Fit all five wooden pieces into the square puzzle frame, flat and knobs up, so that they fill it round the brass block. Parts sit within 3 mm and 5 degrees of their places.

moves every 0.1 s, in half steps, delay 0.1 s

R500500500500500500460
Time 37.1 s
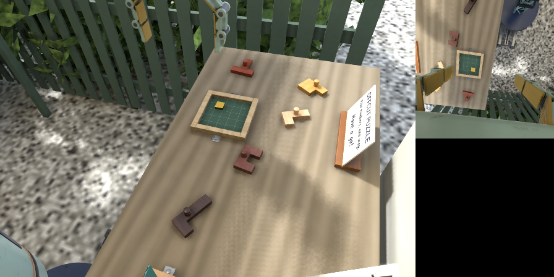C550 R479605415500600500406500533176e414439358

R503500499500504500460
R507500499500508500460
R522500498500522500460
R540502497500542500460
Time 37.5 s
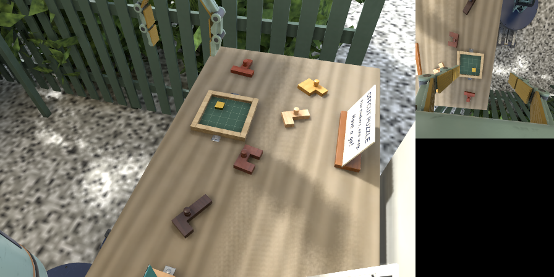C550 R480605415500600500407500538142e414440358

R565504497500558500460
R585506495500568500460
R599510495500574500460
R604514494501576498500
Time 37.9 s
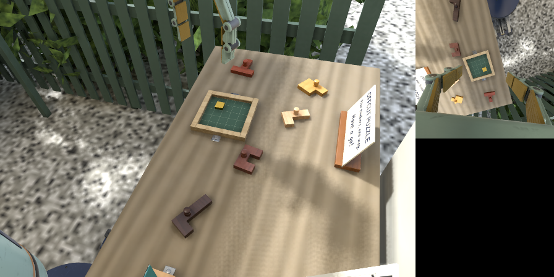C550 R495605414499600500434499575135e422444359

R607520493500574496460
R607522493500574496460
R606528495500574496460
R604534494500574496460
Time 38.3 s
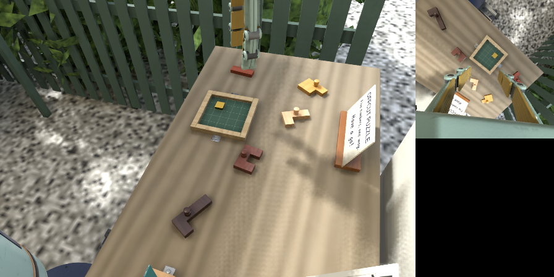C550 R518609413498600500486500599080e437454360

R600540493500574496467
R597548494500576496500
R590560495500570496500
R583570495499560493500
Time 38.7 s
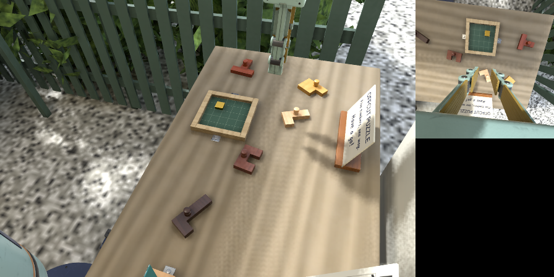C550 R539619411497600500542501591040e453467362

R569580495499542493500
R551586499501522494500
R534580501501510494500
R518564501
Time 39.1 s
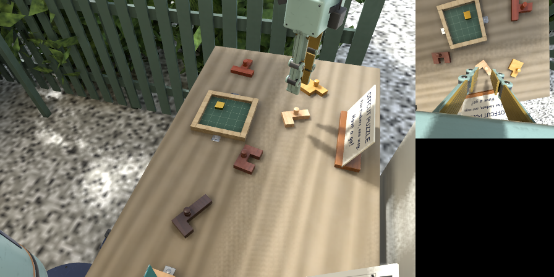C550 R553636410498600499565502576040e467483365

R507542499
R501522498
R500508500
hold
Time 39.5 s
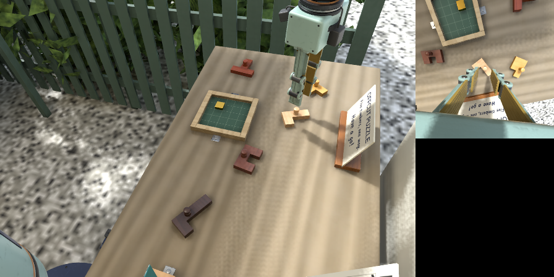C550 R554644410499600500566501575040e471489366

hold
hold
R499510502
R496524503
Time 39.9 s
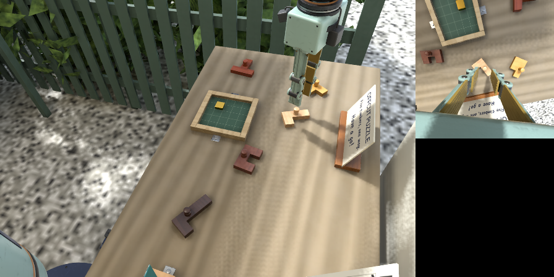C550 R554644410500600500566500575040e471488366

R496538503
R499542502
R499540502
R500530500
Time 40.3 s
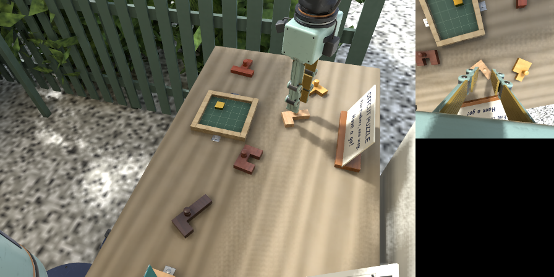C550 R554652411500600500566500575040e472492368

R500520500
R500516500
R500512500
R498506499
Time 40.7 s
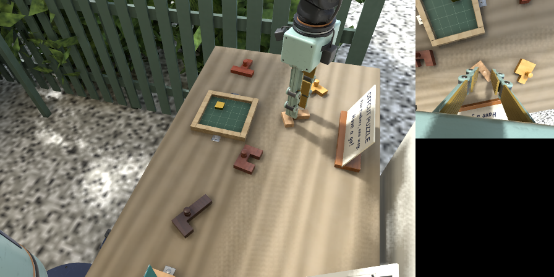C550 R554657411500600500566500575040e474495369

hold
R500500500502500501460
hold
R500502500500500500500
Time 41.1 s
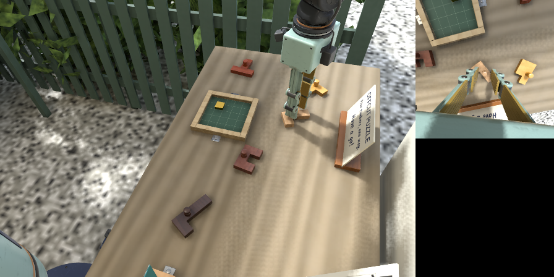C550 R554657411500600500566500575039e474496369

R500502500
hold
hold
hold
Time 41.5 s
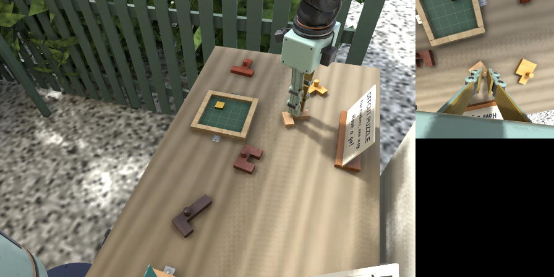C550 R554657411500600500566500575015e474496369

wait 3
R500486500
R500470500500498500500
R494452499500490500500
R488448498500478500500
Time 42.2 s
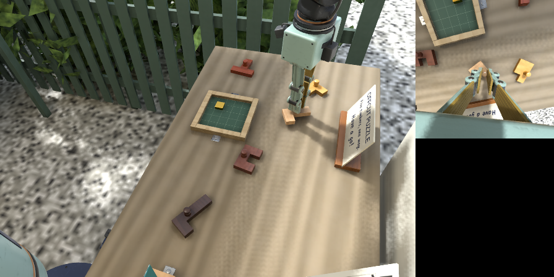C550 R554653411500600500564499577015e473494368

R473456494499458502500
R463472493499438502500
R455488491499424502500
R453496490499420502500
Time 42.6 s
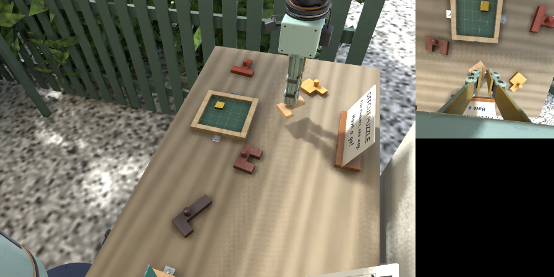C550 R547645410501600501532499595015e468485366

R453500490499418502500
R452500492499418502500
R452498492497418501500
R452498492497416501500
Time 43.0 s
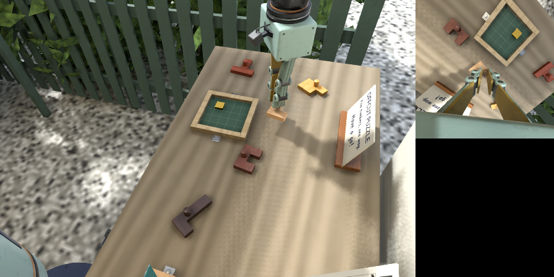C550 R537645407501600501470499595015e463479365

R453500490498418503500
R451498489498418503500
R451500489499418502500
R453500490499418502500
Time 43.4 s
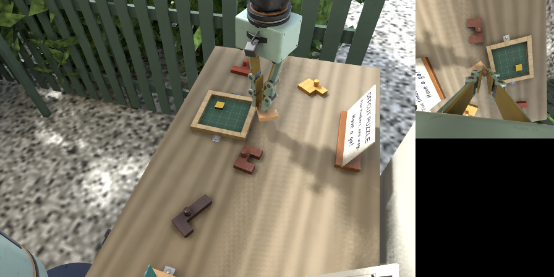C550 R526645405501600500419500559015e458473365

R453500490499416502500
R452500492499418502500
R450498491499420502500
R451498489499422502500
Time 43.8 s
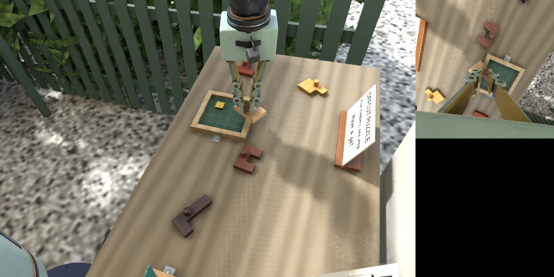C550 R515644403501600501400501493015e452467365

R451504489499434502500
R457506490499456502500
R469512494499476502500
R483524497499490502500
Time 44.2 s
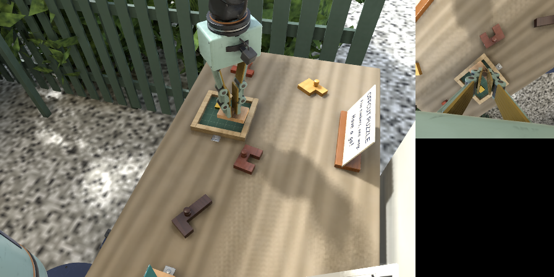C550 R506645401501600501409501459015e448464365

R492530498
R497526498499500502500
R498516499
hold
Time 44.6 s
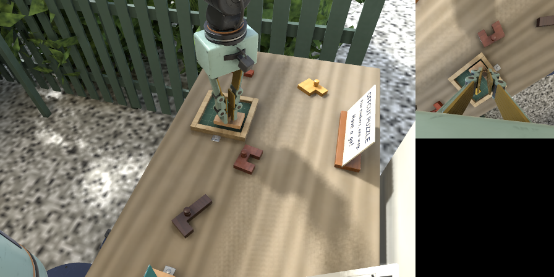C550 R504651401500600500410500457015e450467366

hold
hold
R502502501
R502504501
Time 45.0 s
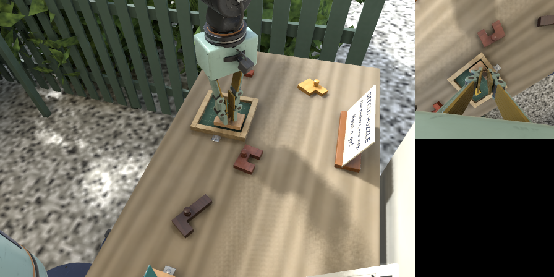C550 R504652401500600500410500457015e451467367

R500508500
R501510498
R501512498
R502512497
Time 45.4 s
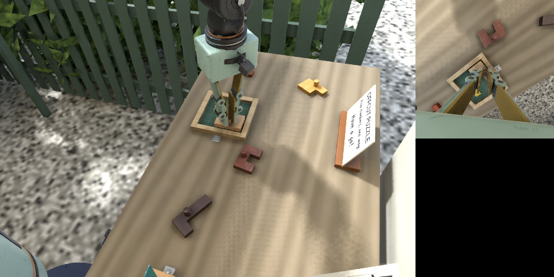C550 R505653401500600500410500457015e452468367

R502508497
R501506498
hold
hold
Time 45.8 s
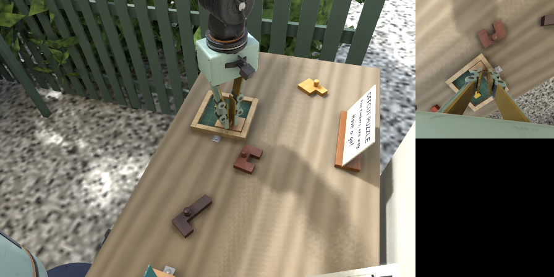C550 R505655400500600500410500457015e453470367

hold
R501500498500500500525
hold
R500500500
hold
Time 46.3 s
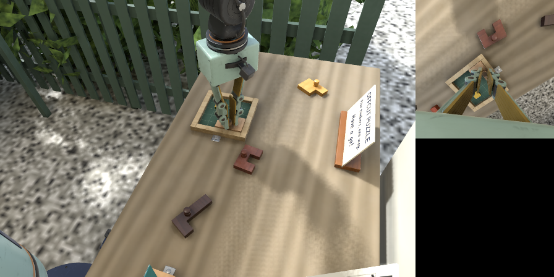C550 R505655400500600500410500457021e453470367

hold
hold
R500494500
R500482500
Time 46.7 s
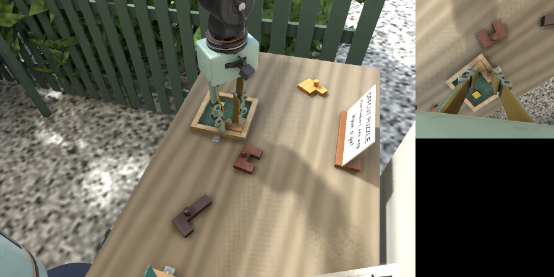C550 R505655400500600500410500457040e453470367

R497470494500502500500
R494460485500506500500
R485466462500518500500
R472480432500536500500
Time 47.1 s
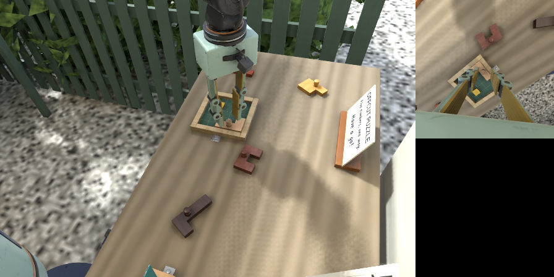C550 R504648398500600500408500460040e450465365

R460494403502550501500
R452498384501558503500
R451498374499562502500
R449500373496564503500
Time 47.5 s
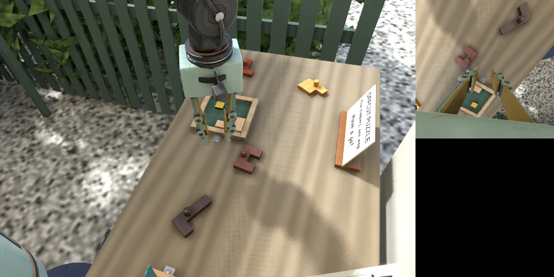C550 R494647372501600502400501504040e447456349

R446500374496560503500
R447500372496552503500
R450500381496538503500
R459502397495522504500
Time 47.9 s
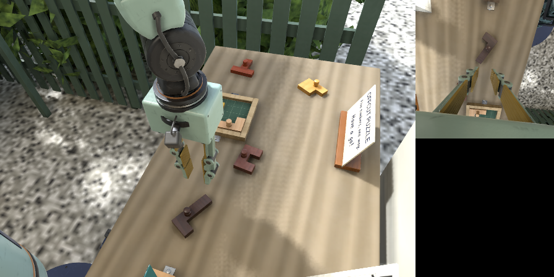C550 R484647348502600502408501539040e446451337

R466508424495510504500
R481516455
R492520482
R497520496
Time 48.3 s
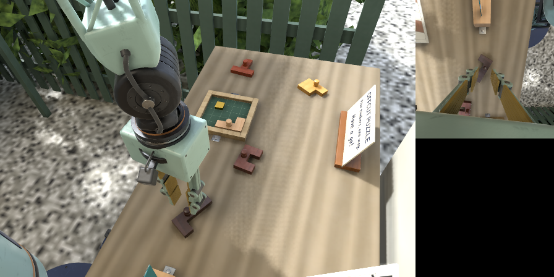C550 R478649334501600502411500546040e447450326

R500514500
hold
R500502500
hold
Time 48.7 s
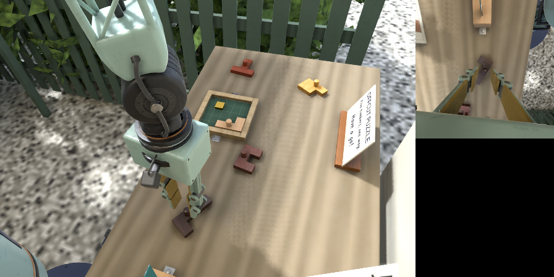C550 R478651334500600500411500546040e450452327

hold
R501510498
R500520500
R500526500
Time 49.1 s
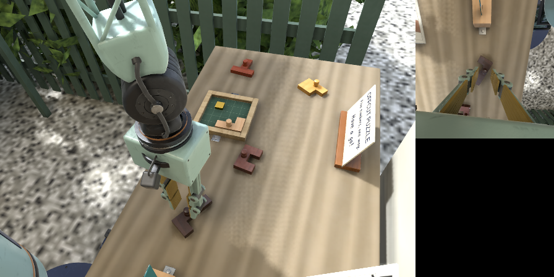C550 R478653334500600500411500546040e450453327

R500524500
R500516500
R500510500
hold
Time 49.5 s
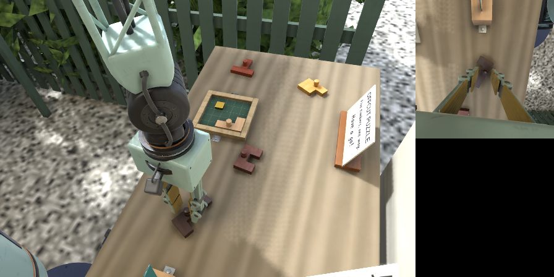C550 R478657334500600500411500546040e455456328

hold
hold
R500500500500500500460
hold
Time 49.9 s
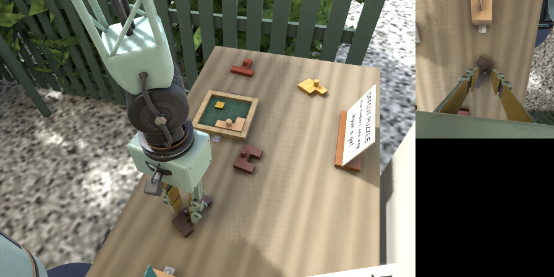C550 R478657334500600500411500546040e455457329

hold
hold
hold
hold
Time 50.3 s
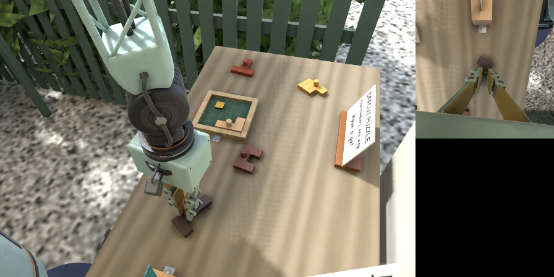C550 R478657334500600500411500546015e455457329

hold
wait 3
R501486503
R502470508500502500500
R505452528500510500500
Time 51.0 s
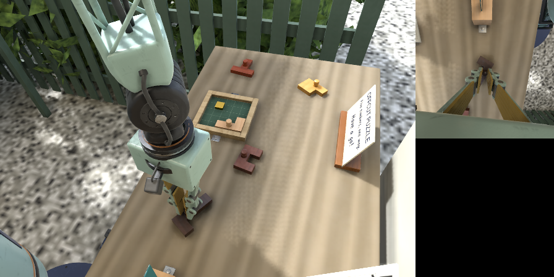C550 R478655335500600500411500546015e454456328

R512444552500520500500
R520448584499530502500
R528460607499538502500
R532480620502542501500
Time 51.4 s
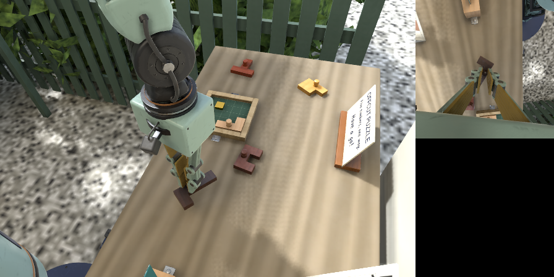C550 R482643351500600498423501564015e442449337

R530494624504542500500
R529502626505544498500
R527504625505544498500
R530502624505544498500
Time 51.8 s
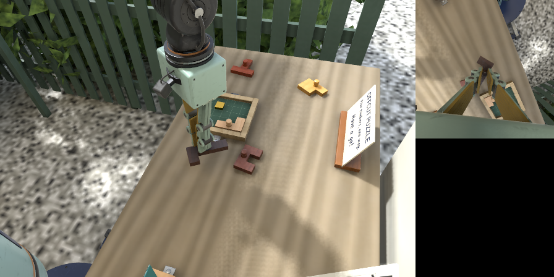C550 R488642374500600497445502584015e441452349

R530502624507544499500
R530502624505544498500
R530502624505542498500
R529502626505536498500
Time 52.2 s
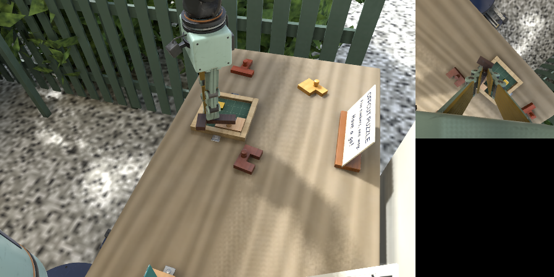C550 R495642404499600498479502598015e441460367

R527504620505530498500
R524510605505518498500
R521516582505508498500
R513526551
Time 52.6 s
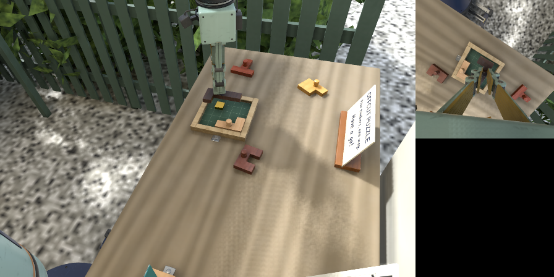C550 R500644426499600498494502600015e443469380

R505534523
R502534508
R502526501
R501512498
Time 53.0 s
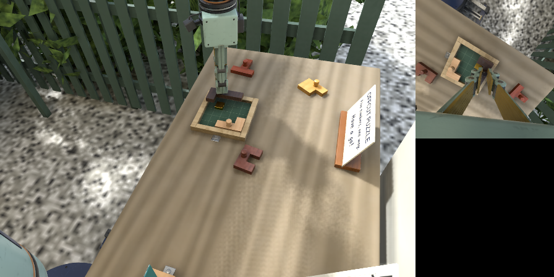C550 R501650429500600499494501600015e445472382

R500504500
hold
hold
hold
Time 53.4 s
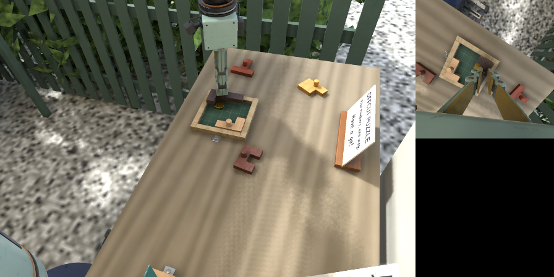C550 R501651429500600500494500600015e446473383

R500502500
R501508498
R501512498
R500512500
R499510502
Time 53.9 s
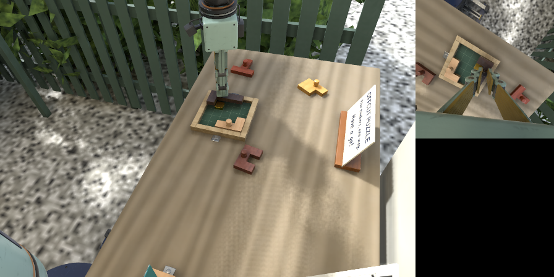C550 R501652429500600500494500600015e446474383

R500510500
R500510500
R500508500
R500506500
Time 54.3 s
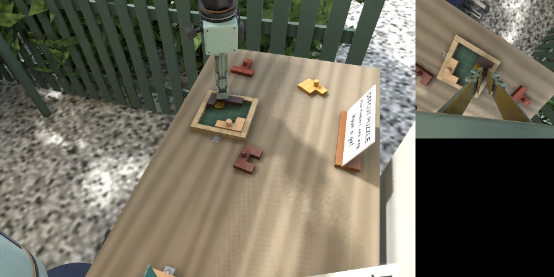C550 R501655429500600500494500600015e447475384

hold
hold
hold
R500500500500500500525
hold
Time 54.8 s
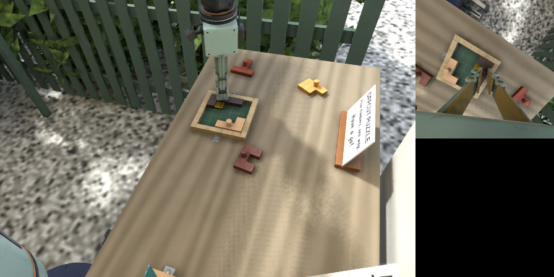C550 R501655429500600500494500600015e447476384

hold
hold
hold
hold
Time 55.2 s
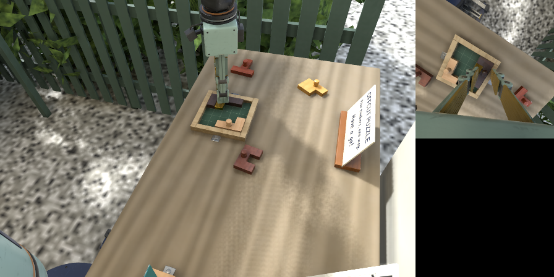C550 R501655429500600500494500600040e447476384

R500494500
R500482500
R502468505
R505460512
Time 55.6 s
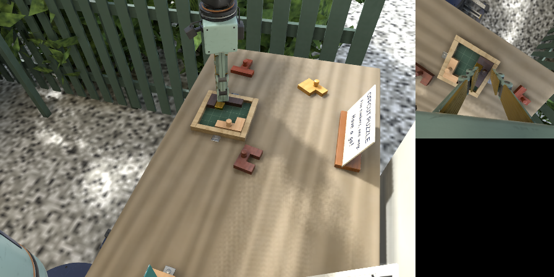C550 R501652430500600500494500600040e446474383

R513466530500496500500
R527480554500492500500
R538494576500490500500
R546502594500488500500
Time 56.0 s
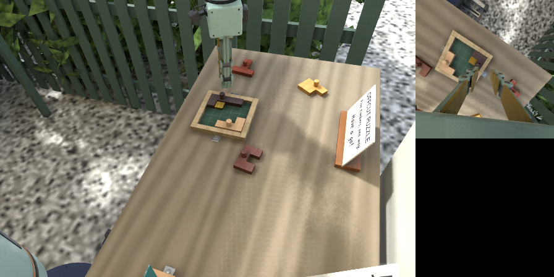C550 R505646438500600500490500600040e445474384

R548502602500488500500
R552504604501490498500
R548502595504492497500
R542504585
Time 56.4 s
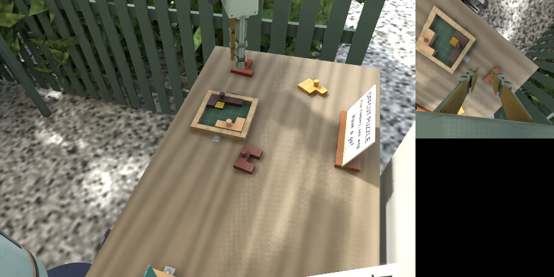C550 R517646462499600499482501598040e450491398

R531510563504498497500
R520518538
R509522517
R504520505
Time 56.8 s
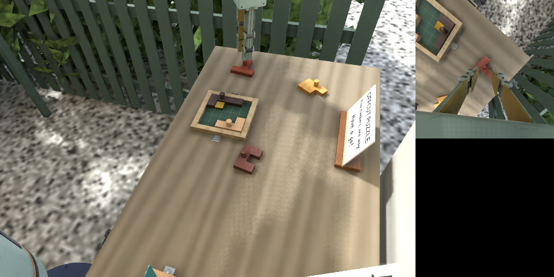C550 R522649471499600499481501598040e452499403

R500514500
hold
hold
hold
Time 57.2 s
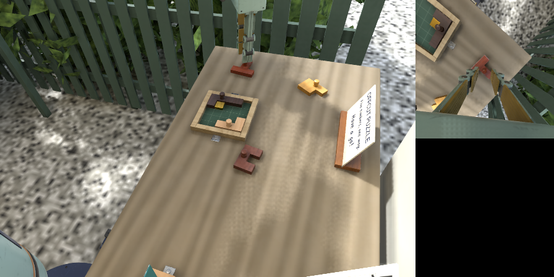C550 R522651471500600500481500598040e452500403

hold
R500510500
R500522500
R500528500
R500524500
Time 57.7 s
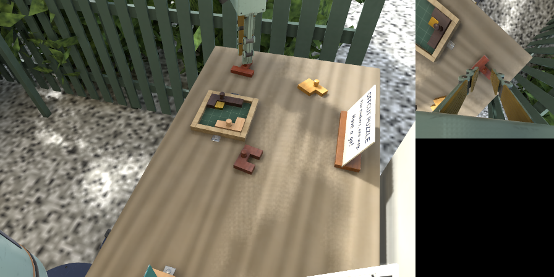C550 R522653471500600500481500598040e453501403

R502516501
R502510501
hold
R500500500500500500460
